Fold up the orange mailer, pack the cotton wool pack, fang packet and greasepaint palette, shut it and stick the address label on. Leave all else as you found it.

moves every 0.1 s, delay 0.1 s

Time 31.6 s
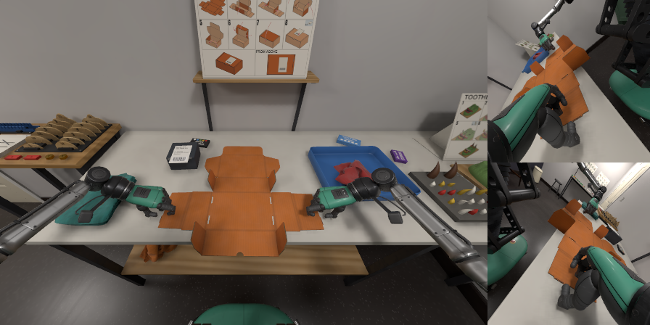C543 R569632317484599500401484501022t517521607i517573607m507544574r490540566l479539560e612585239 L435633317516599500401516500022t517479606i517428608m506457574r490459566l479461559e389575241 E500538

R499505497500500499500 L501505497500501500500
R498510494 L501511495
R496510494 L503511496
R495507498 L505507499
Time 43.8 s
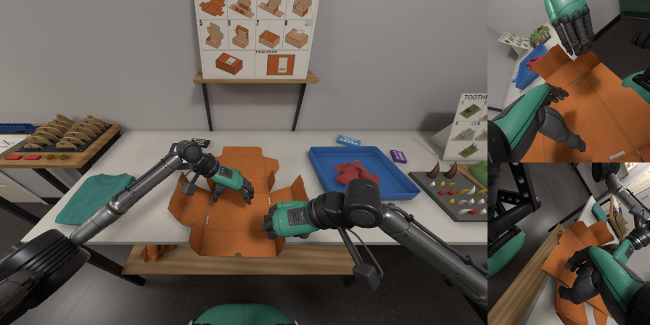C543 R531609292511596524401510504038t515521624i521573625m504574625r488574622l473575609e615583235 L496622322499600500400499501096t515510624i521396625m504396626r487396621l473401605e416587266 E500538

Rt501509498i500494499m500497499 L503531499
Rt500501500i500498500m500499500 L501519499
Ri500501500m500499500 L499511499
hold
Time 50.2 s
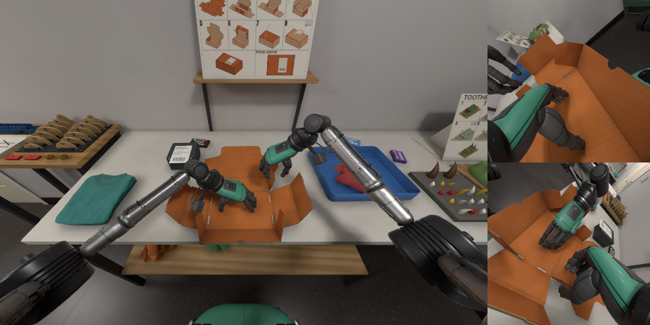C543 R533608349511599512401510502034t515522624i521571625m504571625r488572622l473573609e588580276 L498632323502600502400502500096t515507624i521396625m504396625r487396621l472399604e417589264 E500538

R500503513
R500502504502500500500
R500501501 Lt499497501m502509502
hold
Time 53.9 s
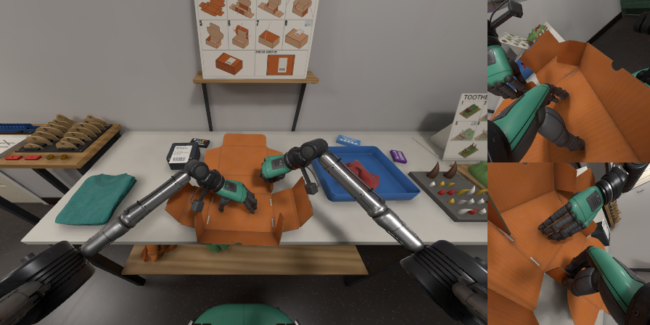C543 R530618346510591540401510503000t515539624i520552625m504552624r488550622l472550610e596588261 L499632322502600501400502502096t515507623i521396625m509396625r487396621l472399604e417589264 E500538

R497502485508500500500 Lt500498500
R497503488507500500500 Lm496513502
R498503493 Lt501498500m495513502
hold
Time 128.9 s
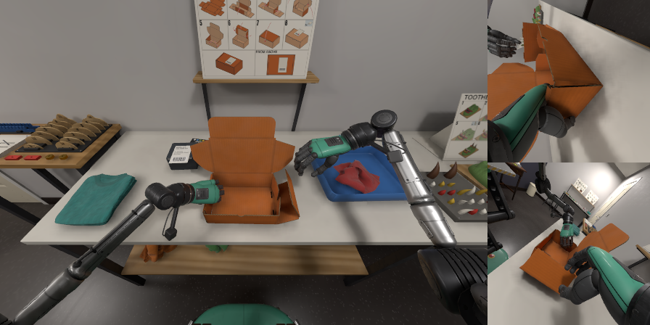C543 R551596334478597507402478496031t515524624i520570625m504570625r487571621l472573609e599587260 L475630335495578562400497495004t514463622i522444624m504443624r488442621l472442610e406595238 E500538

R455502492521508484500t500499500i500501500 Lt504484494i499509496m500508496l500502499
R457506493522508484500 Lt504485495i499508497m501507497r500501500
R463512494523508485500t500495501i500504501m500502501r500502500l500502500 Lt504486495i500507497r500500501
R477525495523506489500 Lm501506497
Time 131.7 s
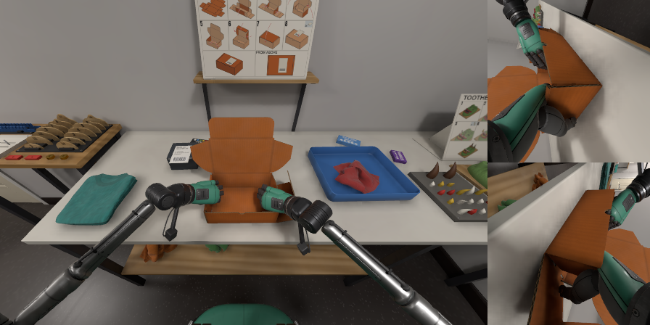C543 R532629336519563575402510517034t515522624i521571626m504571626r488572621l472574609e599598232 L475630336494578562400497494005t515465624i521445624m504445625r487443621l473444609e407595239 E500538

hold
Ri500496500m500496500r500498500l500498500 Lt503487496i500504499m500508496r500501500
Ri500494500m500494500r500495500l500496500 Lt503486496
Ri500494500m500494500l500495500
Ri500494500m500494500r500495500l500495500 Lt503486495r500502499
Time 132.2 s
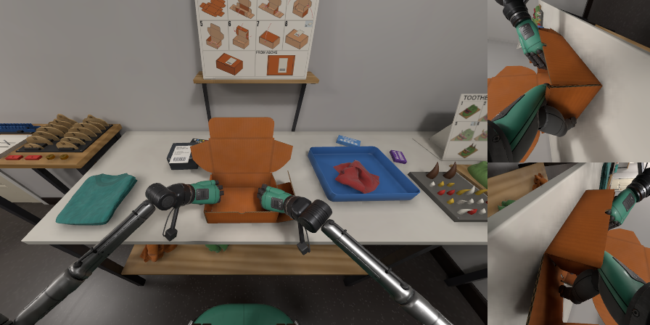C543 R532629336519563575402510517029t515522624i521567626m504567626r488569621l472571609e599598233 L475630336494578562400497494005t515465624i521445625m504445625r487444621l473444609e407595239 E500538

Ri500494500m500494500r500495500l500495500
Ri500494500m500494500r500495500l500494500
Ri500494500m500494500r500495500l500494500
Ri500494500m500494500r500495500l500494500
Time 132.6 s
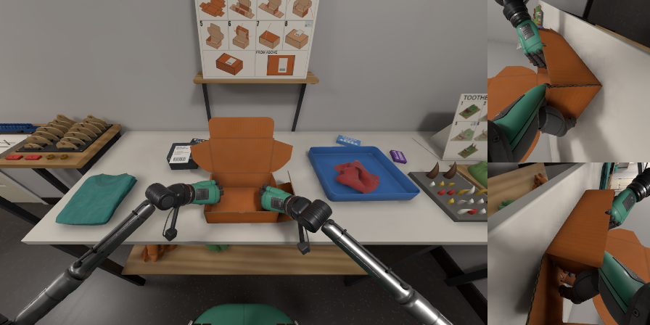C543 R532629336519563575402510517022t515523624i521560626m504560626r488563621l472565610e599598233 L475630336494578562400497495005t515465624i521445625m504445625r487444621l473444609e407595239 E500538

Ri500493499m500494499r500495500l500494500
Ri500493499m500494499r500495500l500494500
Rt501506499i500498499m500499499r500492500l500492500
Rt501516497i500495498m500499499r500492500
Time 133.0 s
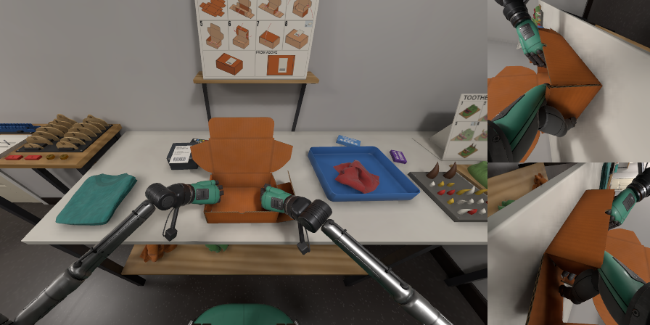C543 R532629336519563575402510517014t515523624i521552625m504552625r487556622l472557610e599598233 L475630336494578562400497495005t515465624i521445625m504445625r487444621l473444609e407595239 E500538

Rt502526492i499491495m500497497
Rt503527490i499488494m500494497
Rr501494497
Rt503521492i499487495m500493498l500497500
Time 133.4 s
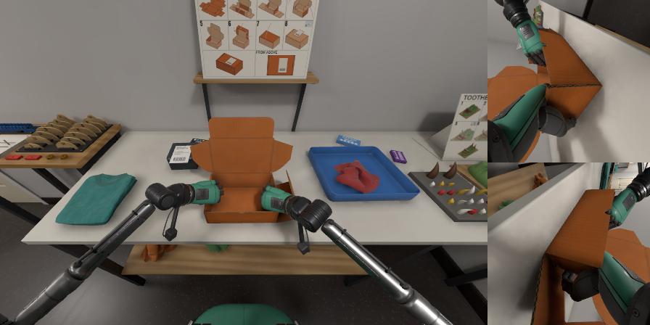C543 R532629336519563575402510517000t515536622i520549623m504551623r487552622l472552610e599598233 L475630336494578562400497495005t515465624i521445625m504445625r487444621l473444609e407595239 E500538

hold
R503509502502501499500t503522491 Lm501508495
R503510502500501499500
R503511501499501499500i496490495r501496498
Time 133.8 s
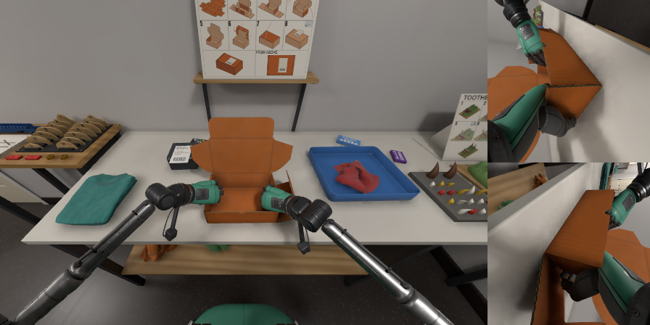C543 R532629336519563575402510516000t516534622i524547624m504550624r487550621l472549610e599598233 L475630336494578562400497495005t515465624i521445625m505445625r487444621l473444609e407595239 E500538

R503512501499501499500
R503512501498501500500
R503513502
R503512502
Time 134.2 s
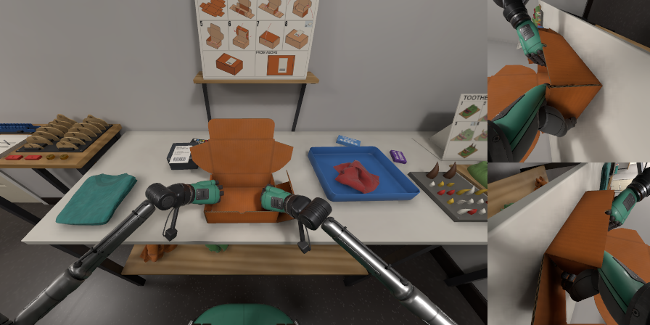C543 R532630336518566573402510516000t515535622i522547624m504550624r488550621l472549610e599597234 L475630336494578562400497495005t515465624i521445625m505445624r487444621l473444609e407595239 E500538

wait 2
R503511502t503520492i498491495m501496498r500498499 L500502501
R503509502t502518493i498492496 L500503500
R502508502t502516494i498493496m501497498 L500504500500500500500
R502508502500501499500t502515495i498494497m500497499r501498500 L500506501500500501500
Rt502514495r501499500 L501507501500500502500
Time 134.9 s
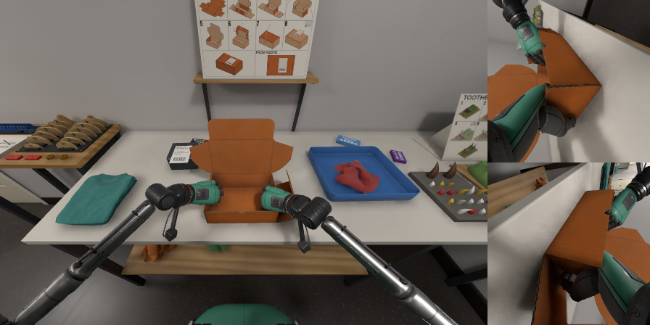C543 R531630336519566573402511516000t515535622i521548624m504550624r487550621l472549610e599597235 L475630336494578562400497494005t515465624i521445625m505445624r487444621l473444609e407595239 E500538

R502507502t502513496 L500509500500500502500
Rr500498499 L500510500500501502500
L500511500499501503500
Rt502513496i500494498m501498499
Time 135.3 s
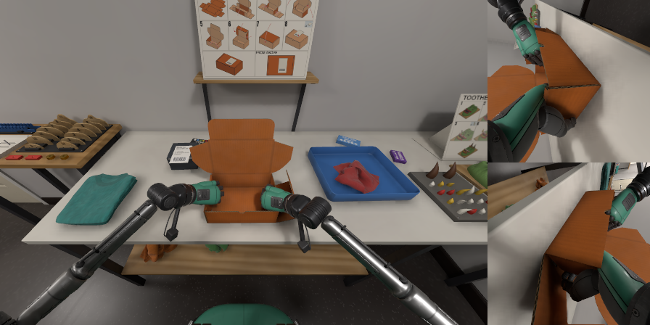C543 R531630336519566573402511516000t515534623i520548624m504550624r488550621l472549610e599597235 L475630336492578562400493495004t514465623i521445625m505446624r487445621l473444609e407595240 E500538

hold
Rt502512496
Lt505486496r501501500
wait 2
L499505500499500498500t502493498i500501499m500504498
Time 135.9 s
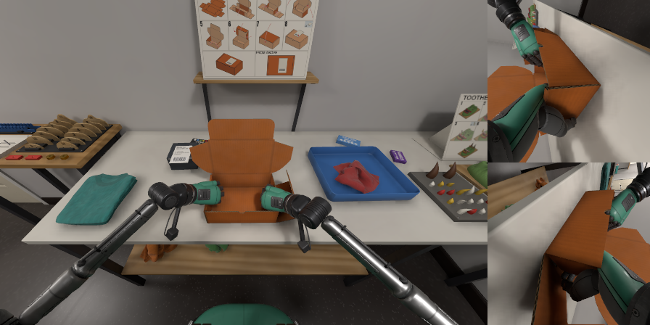C543 R531630336519566573402511516000t515534623i521548624m505550624r487550621l472549610e599597235 L475631336492578562400493495005t515466624i521446624m505446623r488445621l473444609e407595240 E500538

L498500499499501496500t499500500i500499500m500500501r499500500
L497496499498504494500t500501500m500499500r499499500l500499500
L496492500498506491500t500501499i500498500m500498499r500498500l500498500
L495491501498508489500t500501499i500498500m500498499r500497500l500497500
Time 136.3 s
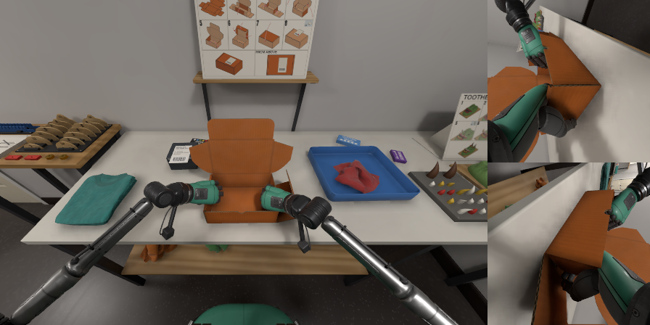C543 R531630336519566573402511516000t515534623i521548624m505550624r487550621l472549610e599597234 L475629335501580560400502500008t514467624i521444625m505444624r487444621l473443609e404593240 E500538

L496493501497509487500t500502500i500498500m500498500r500497500l500497500e494495501
L495495503497509487500t500501500i500498500m500499500
L496497503497508488500
L497499503499505493500
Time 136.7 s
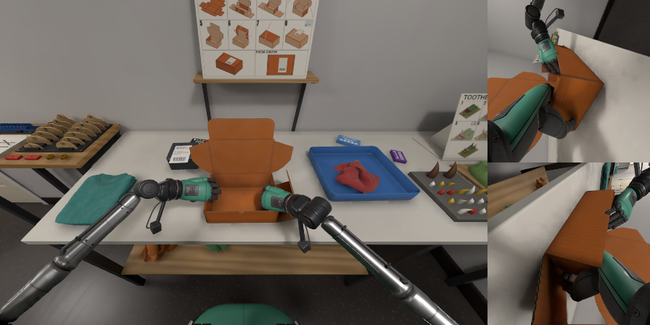C543 R531630336519566573402511516000t515534623i521548624m505550624r487550621l472549610e599597234 L474627335523581554403519513013t514468623i521440625m505441624r487440621l473439609e403591240 E500538

Li500501500r500501499
hold
Lt501500501i500500501m499498501r500499500l499500500
Lt501499501i499500500m499499501
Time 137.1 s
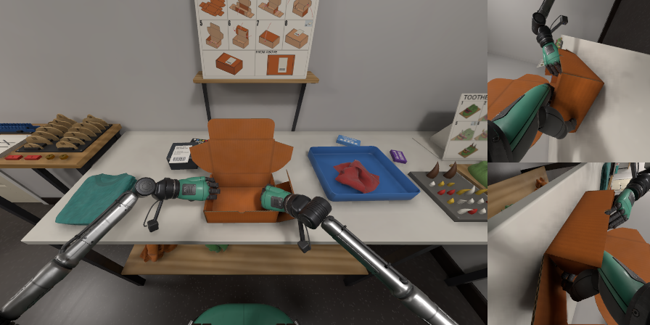C543 R531630336519566573402511516000t515534623i521548624m505550624r487550621l472549610e599597234 L474627335526580554403521514013t514468623i521440625m505440624r487440621l473439609e403592240 E500538

Lt502489497i499505498m499502499
Lt502480493i499511496m500505498r501502500l500501500
Lt502482493i500511496
L500502501t501490496i500506498r500501500l500502500
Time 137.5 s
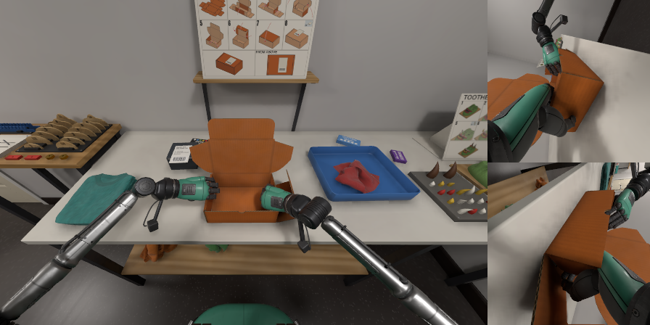C543 R531630336519566573402511516000t515534623i521548624m505550624r487550621l472549610e599597234 L474627335525580554403521514005t516462622i520442624m504442624r488440621l473438609e403592240 E500538

L499504501t501491497i500506498r500501500
L500508501499499500500l500503499
L500511501499499501500t501492498m500503500
L500513500499498503500
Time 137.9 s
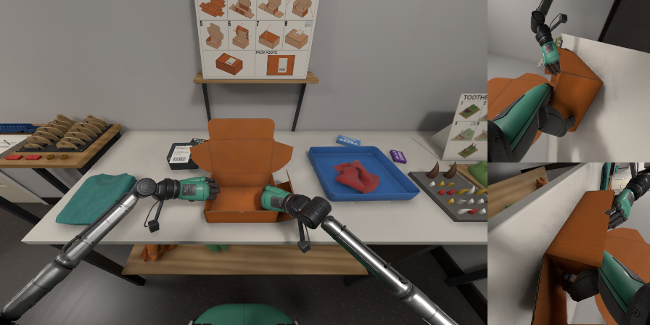C543 R531630336519566573402511516000t515534623i521548624m505550624r487550621l472549610e599597235 L474627335525580555403521513005t514462622i521442624m504442624r488440621l472439609e403592241 E500538

L500515501499497506500t502494499i500505499m500502500r500502499l501502500
L501514501499496507500t503495499i500504499
L501514501499495507500t503497499i500503499m500501499r500501500l501501500
Rt503512496i499495497 L501514501499495507500t502499499i500502499r500500501l500501500
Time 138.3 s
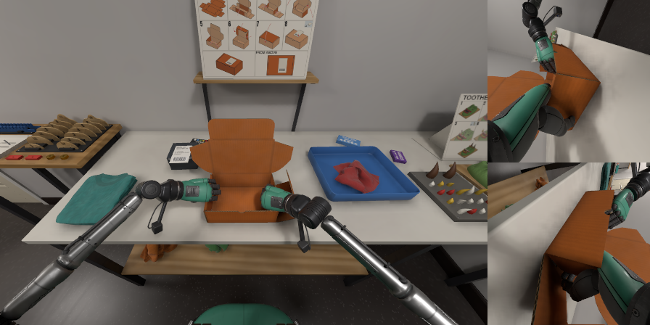C543 R531630336519566573402511516000t515534623i521548624m505550624r487550621l472549610e599597235 L474629335515582555401513508006t514462623i521442625m504441625r488441621l473439609e403592241 E500538

L502514501500496507500t501501500i500501500m500501500
L502514501500496507500m500501500r500501500
L500512501501496506500t501495499i500503499r500502499
L500511501501497504500t501493498m500501499r500502499l500501500
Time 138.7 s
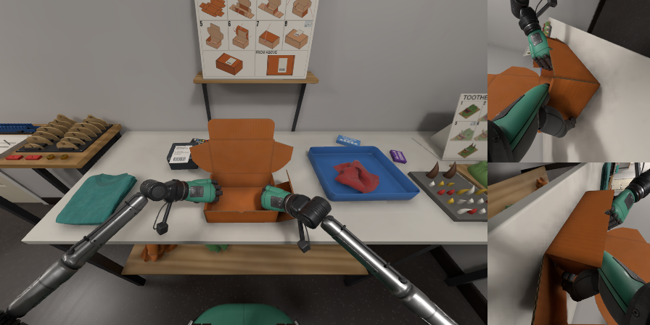C543 R531630336519566572402511516000t515534623i521548624m505550624r487551621l472549610e599597235 L474630335506584555400505502007t514464623i521442625m504441625r488441622l473440609e404592242 E500538

Lt501494499i500504499m500502499
Lt501496499i500503499
Ll500501500
Lt501498500i500502500m500501500
Lt501499500i500501500
Rt503509497i500496498m500498499 Lt501500500r500501500
Rt501503500i500499500m500499500r500499500 L499509501t501500500i500499500m501500500r500499500
Rt500499500i500501500m500501500r500501500l500501500 L499507501t501501500m500499500
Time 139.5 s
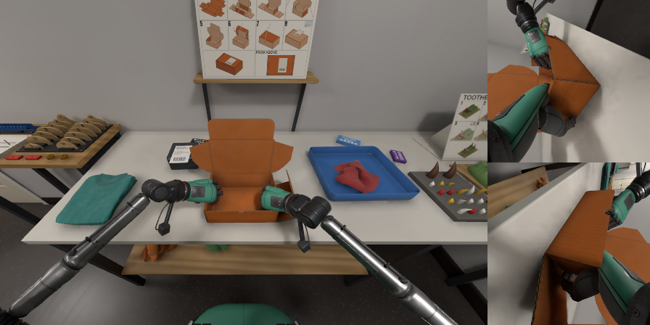C543 R531630336519566572402511516000t515534623i521548624m505550624r487551621l472549610e599597235 L474631335504584555400504501007t515465623i521443625m504442625r487442621l473441609e404592242 E500538

Rt500499500i500501500r500502500 L499506501
Rt500498500i500502500m500502500r500503500l500503500 L499505501
R502504502t500497500i500503500m500503500r500503500l500503500 Li500501500m500501500
R502498502499501500500i500504500m500503500l500503500 Lt500501501i500498500m500499500r500499500l500497500
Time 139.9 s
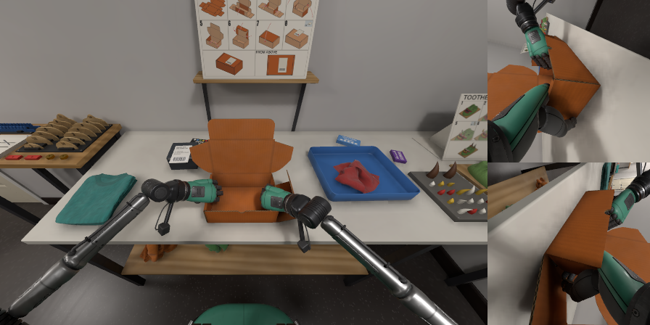C543 R531630336519567572402511516003t514533623i521549623m505552624r487553621l472551610e599597235 L474630335504584555400504501009t515465623i521442625m504441625r487441621l473441610e404592242 E500538

R502482503488500501500t501490501i500516501m500513501r500512500l500509500
R503463503475498502500t501493502i500511502m500508501r500509500e501488541 Lr500499500l500496500
R506452501468497504500t501490502i500513502m500512501r500512500l500515500 Ll500498500
R509450498467496506500t500492501i500510501m499511501r500511500l501512500
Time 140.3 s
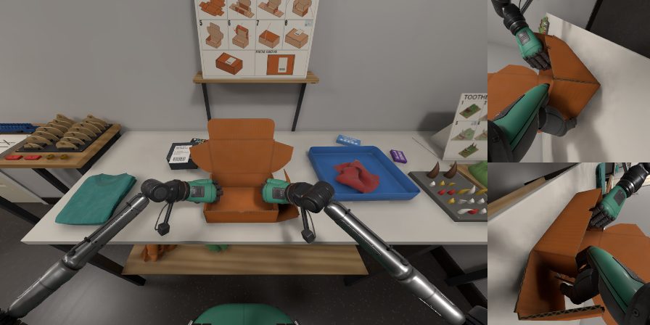C543 R532621335517582554401512512023t515525624i521563625m505562625r487563621l472560610e599593248 L474630335504584555400504501011t515466624i521440625m504440625r487440621l473438610e404592241 E500538

R517449494468495510500t500492500m499509500l501510500
R525450492471495514500t500501500i500501500m500501500r500501500l500503500
R535459494475495517500t500501500i500501500m500500499r501500500l500503500
R541473497479495519500t500501500m500501500r500501500l500503500
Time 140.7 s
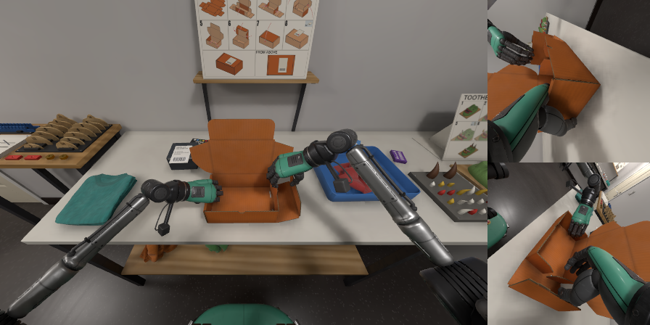C543 R540600331498599515400498502036t515519624i521570626m504570625r487571621l473571610e601586260 L474631335503583555400504501012t515467624i521440625m504440625r487440621l473437610e404592241 E500538

R543500502487497521500t500501500m500502500r500502500
R540525505495499520500t500502500
R525539504499500515500 L500505500
R509540502500500509500
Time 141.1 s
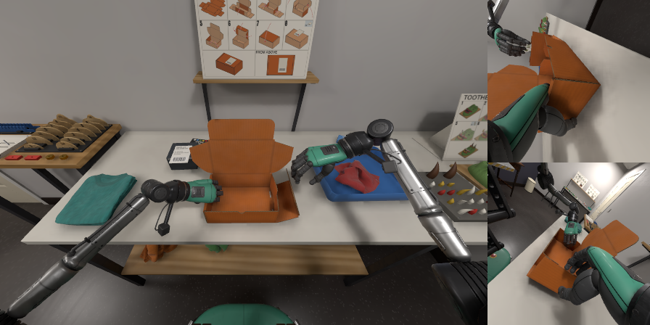C543 R556603331470595500405470500036t515521624i521571626m504572625r488572621l473574610e602588255 L474631335504584555400504501012t515467624i521440625m504440625r487440621l473437610e404592241 E500538

R500526501500500504500t500501500
hold
hold
hold
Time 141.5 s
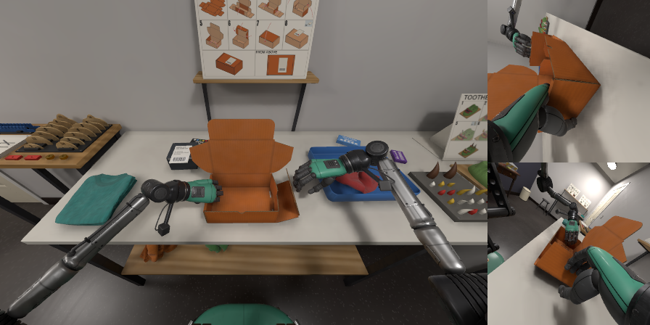C543 R556612331464593500407464500035t515522624i521571626m504572625r488572621l473574610e601589254 L474630335504584555400504501012t515467624i521440625m504440625r487440621l473437610e404592241 E500538

R502507501500500505500t500498500i500503500m500502500r500502500l500503500
R503514501501501510500
R500513502502501511500t500495500i500505500m500505500r500504500l500505500
R494507503502502509500t500498500i500502500m500502500r500502500l500501500
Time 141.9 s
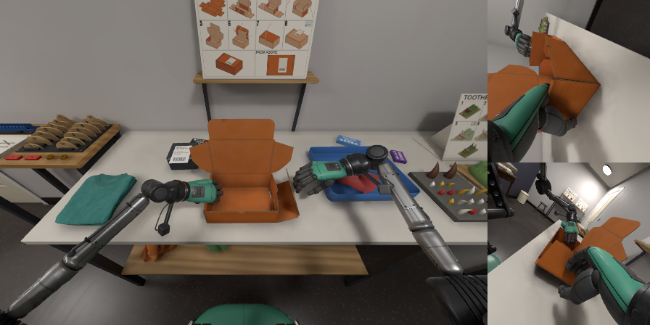C543 R556615331455589501411455500038t515520624i521574626m504573625r487574621l473577610e599592252 L474631335504584555400504501012t515467624i521440625m504440625r487440621l473437610e404592241 E500538

R487501503503502507500t500496500i500503500m500503500r500503500l500503499
R481497503504502507500t500498500
R479496504505503509500t500497500i500503500m500503500r500503500l500503500
R479497504505504511500
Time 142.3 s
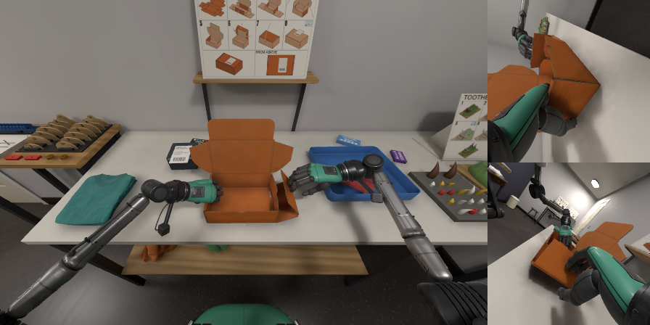C543 R550615333445583507416445500045t515517624i521577626m504577625r487577621l473580609e594595251 L474631335504584555400504501012t515467624i521440625m504440625r487440621l473437610e404592241 E500538

R477497504505504512500t500498500i500503500m500502500r500502500l500502500
R475497504505504512500l500501500
R475497504505505510500
R476499504505505507500i500500499
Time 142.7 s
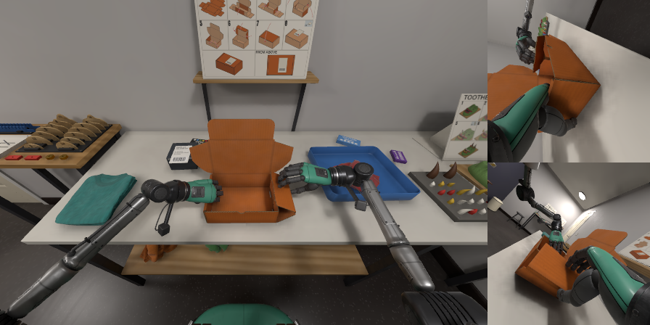C543 R539613335432572517427431500050t515514624i521580626m504579625r487580621l473582609e587600247 L474631335504584555400504501012t515467624i521440625m504440625r487440621l473437610e404592241 E500538

R478500503504504502500i500499500
R481501503503503496500i500501500m500501500r500501500
R484502503502502489500i500501500
R487503502502501482500t500501500i500499500m500499500r500498500l500498500
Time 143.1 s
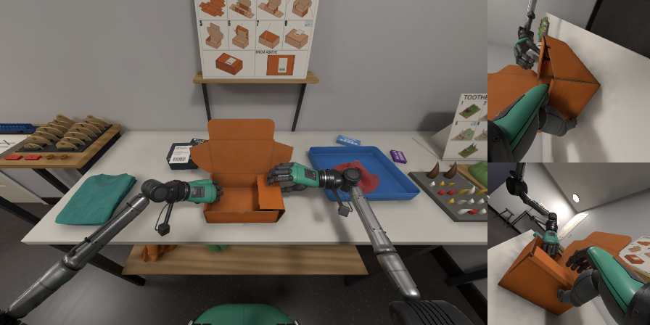C543 R531613336434571524426432500051t515514624i521580625m504580625r487580621l473582609e585602246 L474631335504584555400504501012t515467624i521440625m504440625r487440621l473437610e404592241 E500538

R490504501501500479500t500506500i500496500m500498500r500494500l500494500
R492505501501501478500t500508499i500496500
R494507501502501479500t500508499i500496500m500498500r500496500l500496500
R495508500503500481500t500507499i500497500m500497500r500497500l500497500
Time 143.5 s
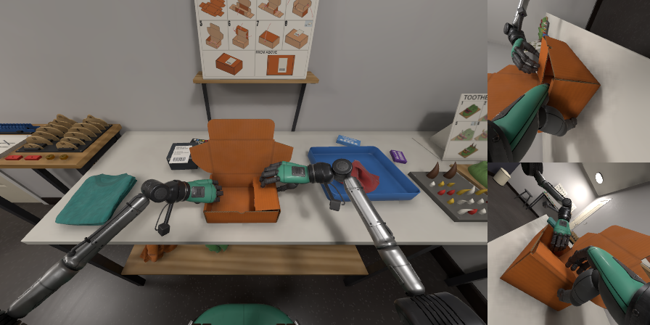C543 R528616337460588527409458500044t515518624i521577625m504578625r487575621l473577609e589599249 L474631335504584555400504501012t515467624i521440625m504440625r487440621l473437610e404592241 E500538

R497509499504499483500i500496500r500497500l500497500
R499509499507499485500t501506500m500497500r500497500l500497500
R500510499508498489500t501507500i500497500m500497500r500497500l500497500
R501510499508497493500t501508499i500496499m500496499r500497500l500497500
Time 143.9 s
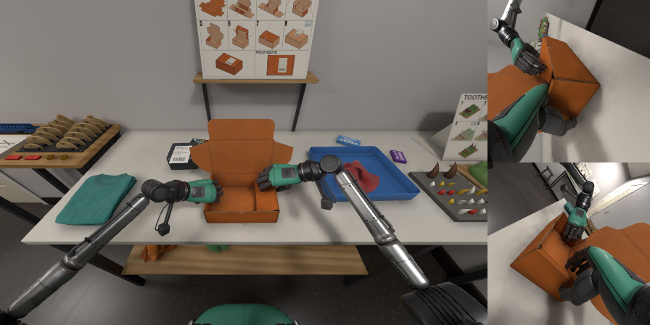C543 R528620337482592534402482497037t515522624i521573625m504575625r487571621l473573609e592597249 L474631335504584555400504501012t515467624i521440625m504440625r487440621l473437610e404592241 E500538

R504509499508497499500t501509498i500495499m500496499r500497500l500497500
R505509499508497505500t501509498i500494499m500496499r500497500l500497500
R505509499507497507500t501508499i500494500
R505509500506497506500t502508499i500495499m500497500r500498500l500498500
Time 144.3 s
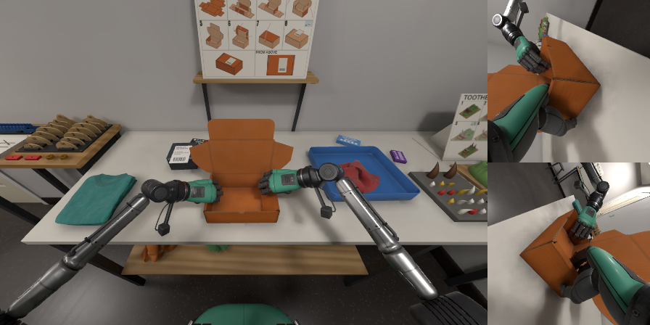C543 R530623337480588544402482491025t515529623i521568624m504570624r487568621l473570609e593598244 L474631335504584555400504501012t515467624i521440625m504440625r487440621l473437610e404592241 E500538

R505509500506497506500t502508499i500494499m500497500r500498500l500498500
R505508500506497505500t501509498i500493499m500496500r500497500l500497500
R503507500505499502500t501509498i500493499m500496500r500497500l500497500
R502505500504500500500t501509497i500493498m500496499r500496500l500496500
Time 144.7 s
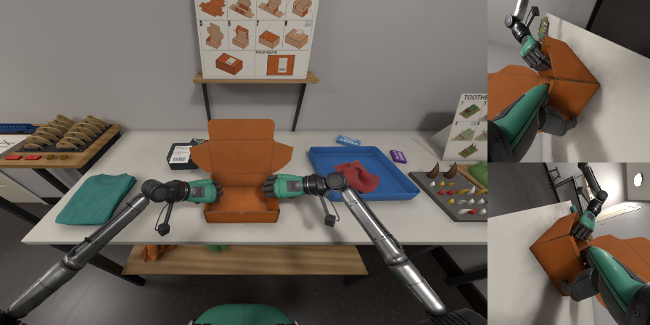C543 R532626336472582551404476485014t515536622i521563624m504566624r488565621l473567609e593599240 L474631335504584555400504501012t515467624i521440625m504440625r487440621l473437610e404592241 E500538

Rt502508498i500493498m500496499
R500502501501500500500t502509497i499493498m500496499r500497500l500497500
Rt502510498
Rt502511496i500493498m500497500r500498500l500498500
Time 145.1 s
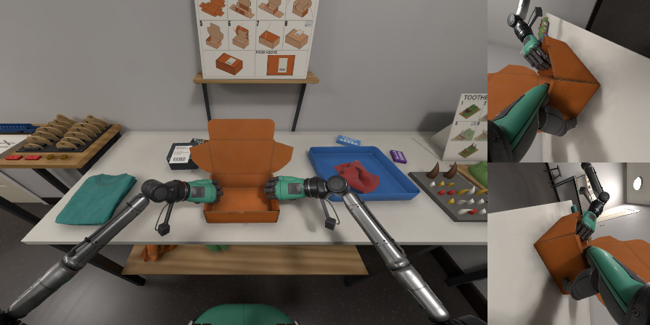C543 R532626337473580553404478485006t515539621i521559623m504561623r488561621l473563609e593600239 L474631335504584555400504501012t515467624i521440625m504440625r487440621l473437610e404592241 E500538

R500502501500500500500t502513496i500492498
R500504501t503515494i500490497m500496499r500497500l500498499
R500506502500500499500t503516494m500496499r500496499l500497499
R500509502t503517493i499489496
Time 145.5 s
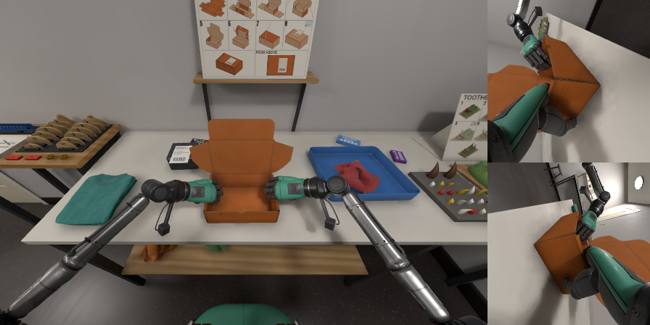C543 R532626337474580554403478485005t515539622i521558624m504559623r487560622l472562609e593600239 L474631335503584555400504501012t515467624i521440625m504440625r487440621l473437610e404592242 E500538

R500512502500501498500t503518493m500496499r501496498l500499500
R500515502499503496500t504519492i500488496m500495498l501498500
R500517502499503495500t504521491
R499518502499504494500t505521491
